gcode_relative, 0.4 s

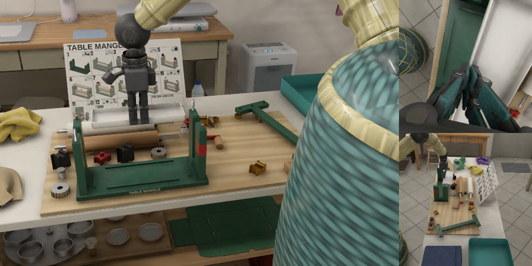R 719 -284 203, -2 0 -100, 70 -72 -1, 3. Base. Camera 65 462 706, 46 -74 -49, -84 -54 2

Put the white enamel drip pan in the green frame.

G91 G1 X1.3 Y1.3 Z-42.9 A0.1 B0.0 C0.9 S0.0
